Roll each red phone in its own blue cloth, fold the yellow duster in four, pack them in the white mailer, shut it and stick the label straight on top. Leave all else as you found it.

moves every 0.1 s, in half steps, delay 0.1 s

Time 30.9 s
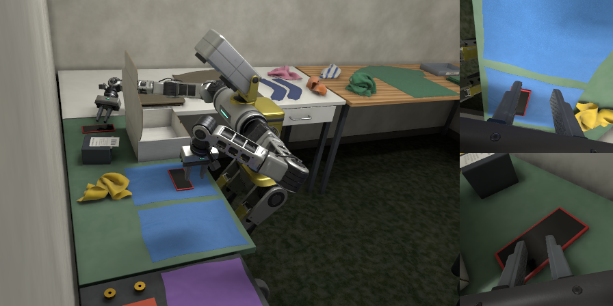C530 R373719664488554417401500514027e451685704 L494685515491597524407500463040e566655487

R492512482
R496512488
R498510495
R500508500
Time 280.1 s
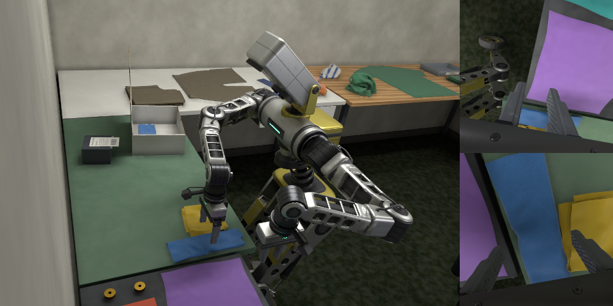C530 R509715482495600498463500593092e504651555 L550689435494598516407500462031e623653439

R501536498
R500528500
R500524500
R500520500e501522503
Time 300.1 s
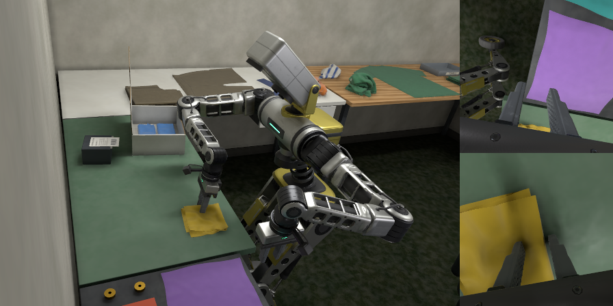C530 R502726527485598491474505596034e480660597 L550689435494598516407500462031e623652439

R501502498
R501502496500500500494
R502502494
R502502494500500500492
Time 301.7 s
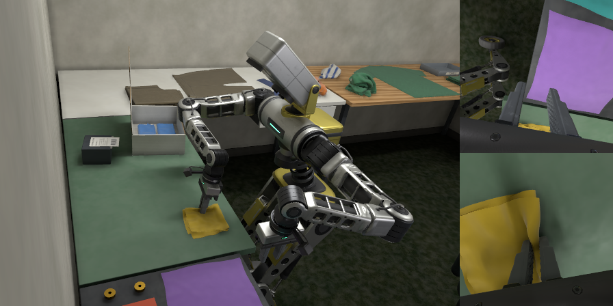C530 R503726524484598490474506596011e481660593 L550689435494598516407500462031e623652439

hold
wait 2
R502506501503500499500
hold
hold
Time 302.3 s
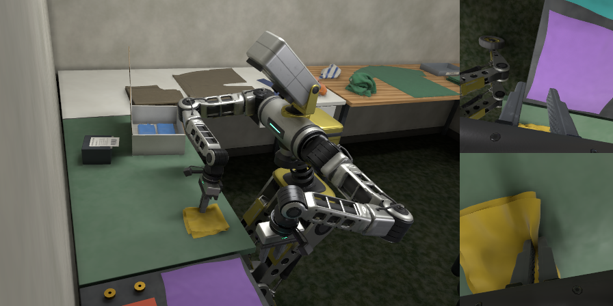C530 R503726524484598490474506596007e481660593 L550689435494598516407500462031e623652439

R500498500
R500490500
R503480499
R503472497
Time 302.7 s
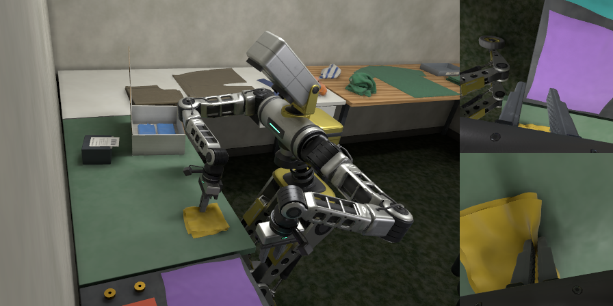C530 R503725523485598491474505596005e481660593 L550689435494598516407500462031e623652439

R502462494
R502456494
R504454495500500500490
R503452492
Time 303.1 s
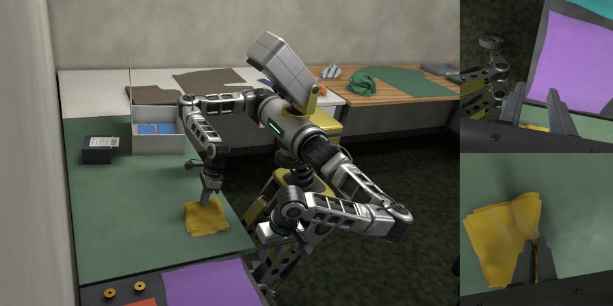C530 R503717523485598491474505596005e481656592 L550689435494598516407500462031e623652439

R503452491
R503452491
R503452491e504466489
R503452491
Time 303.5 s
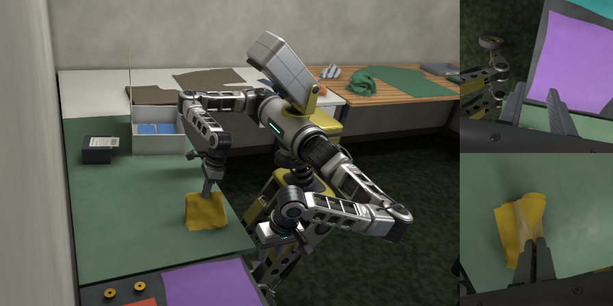C530 R504706521485598490474505596004e481651591 L550689435494598516407500462031e623652439

R503450492
R501450498
R500450500
R497450501
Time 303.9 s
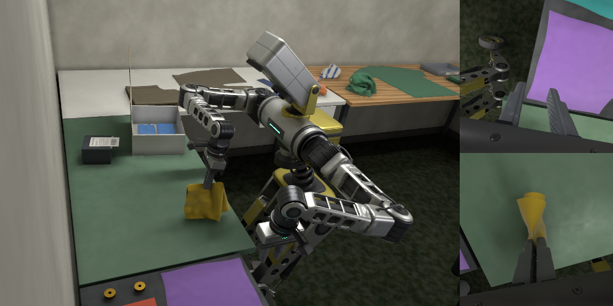C530 R505696519485598491474505596004e482644590 L550689435494598516407500462031e623652439

R498452506
R497456509
R497474508
hold
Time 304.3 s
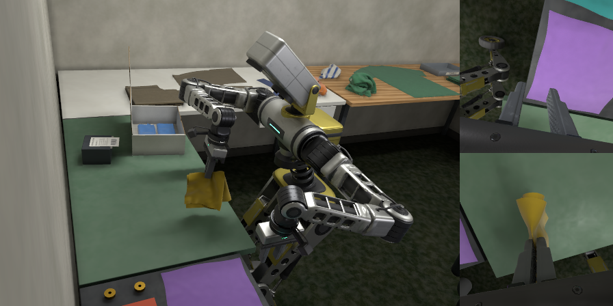C530 R504685521485598490474505596004e482638591 L550689435494598516407500462031e623652439

hold
hold
hold
hold
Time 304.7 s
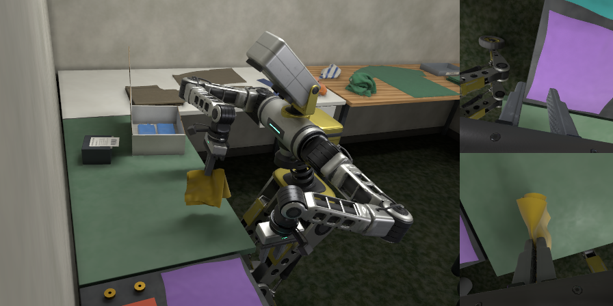C530 R504684521485598491474505596004e482638591 L550689435494598516407500462031e623652439

hold
hold
hold
hold
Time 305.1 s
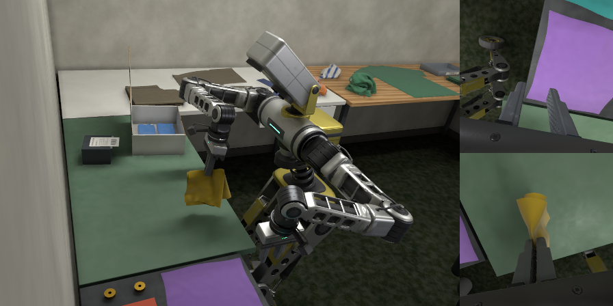C530 R504684521485598491474505596004e482638591 L550689435494598516407500462031e623652439

hold
hold
hold
hold
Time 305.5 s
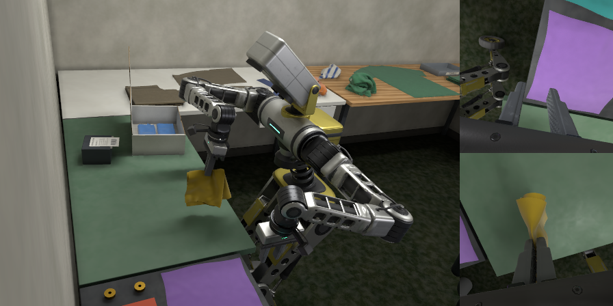C530 R504684521485598491474505596004e482638591 L550689435494598516407500462031e623652439

hold
hold
hold
hold
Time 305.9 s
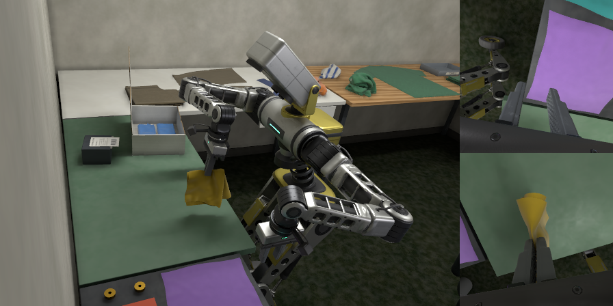C530 R504684521485598491474505596004e482638591 L550689435494598516407500462031e623652439

hold
hold
R495496507
R490490517499500502500
R482482532501500503500
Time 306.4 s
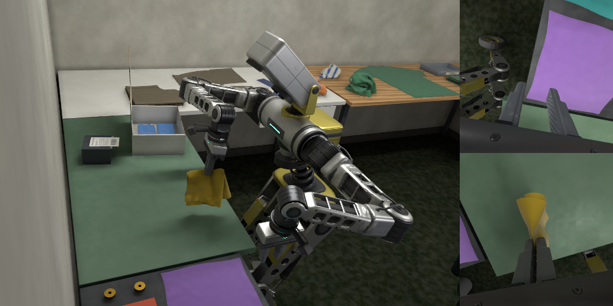C530 R504684521485598491474505596004e482638591 L550689435494598516407500462031e623652439

R476474543503502503500
R474470550502502505500
R472470554502502505500
R472472554501502504500
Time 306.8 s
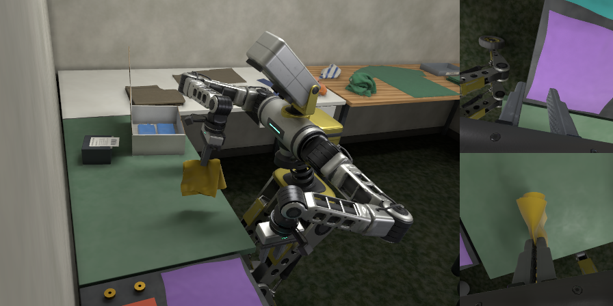C530 R499679530482598492475504597004e481635600 L550689435494598516407500462031e623652439

R470470553501502504500
R470470553502502505500e507468558
R472470554502502505500e511464559
R473470552502502505500e510480556
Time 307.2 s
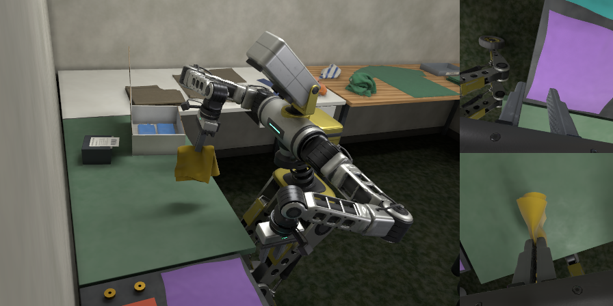C530 R494673540479597492476503597004e481631613 L550689435494598516407500462031e623652439

R470474553503502503500e508492554
R470480555
R471486558501502503500
R471492558
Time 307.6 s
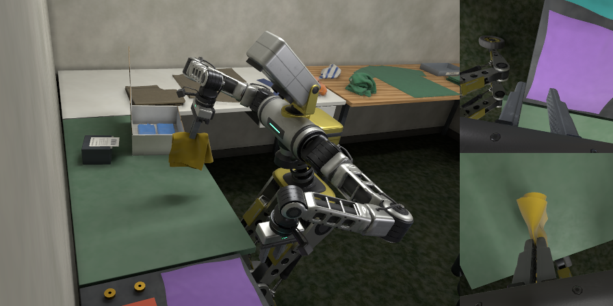C530 R487667554476597494477500597004e483629625 L550689435494598516407500462031e623652439

R468496559
R468498559
R468500559
R468500559
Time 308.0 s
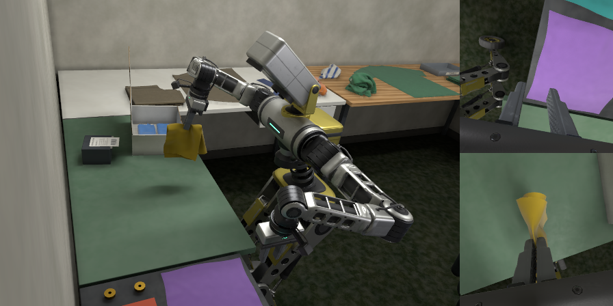C530 R480665567475597494478500597004e486632639 L550689435494598516407500462031e623652439

R468500559
R468498559
R468498559
R468498559
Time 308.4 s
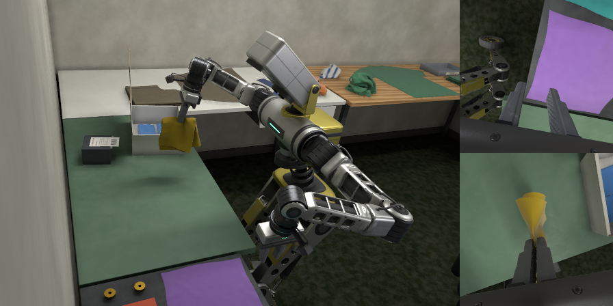C530 R473665579475597494477500597004e492636651 L550689435494598516407500462031e623652439

R468498559
R468498559
R468500559
R468500559
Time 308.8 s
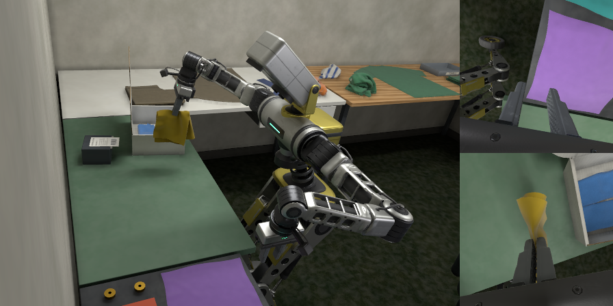C530 R466665592475597494478500597004e498640660 L550689435494598516407500462031e623652439

R469498557
R469498557
R468500559
R470500559
